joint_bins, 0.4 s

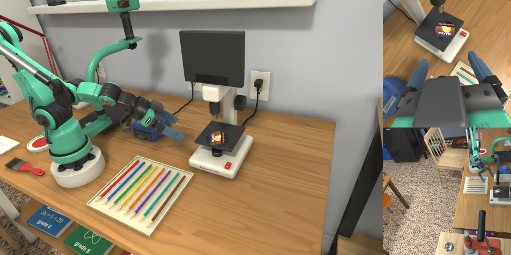R joints -11 -17 128 29 51 -42, 291 125 149, 55 49 -68, 67 -74 1, 76. Camera 604 -290 485, -45 70 -55, 87 48 -10

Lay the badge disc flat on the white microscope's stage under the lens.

done
